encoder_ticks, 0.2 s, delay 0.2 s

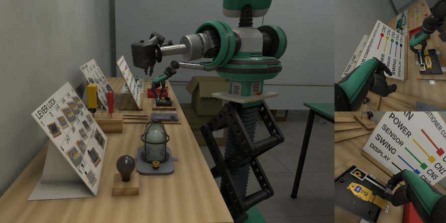R joints 60 -2 -51 47 56 -56 -29, 602 86 69, 3 0 -100, 50 86 1, 13, tips 14 34 124, 23 62 125, 6 62 125, -10 43 56, -22 42 51. L joints 58 75 -50 127 58 -75 50, 459 258 241, 0 0 -100, -100 0 0, 15, tips 15 -26 125, 15 -68 126, 6 -43 74, -10 -40 66, -21 -39 59. Torso joints 308. Base. Camera -784 1043 488, 76 -57 -31, -59 -81 4
2728,2031,1465,2585,2680,1412,1721,13,14,34,124,23,62,125,6,62,125,-10,43,56,-22,42,51,2705,2899,1475,3493,2706,1197,2618,15,15,-26,125,15,-68,126,6,-43,74,-10,-40,66,-21,-39,59,308,0,0,2048

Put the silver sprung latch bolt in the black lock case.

2726,2028,1455,2568,2692,1430,1710,0,15,51,118,23,54,123,6,52,121,-10,42,56,-22,42,51,2705,2899,1475,3493,2705,1198,2618,15,15,-26,125,15,-69,126,6,-44,74,-10,-41,66,-21,-40,59,308,0,0,2048
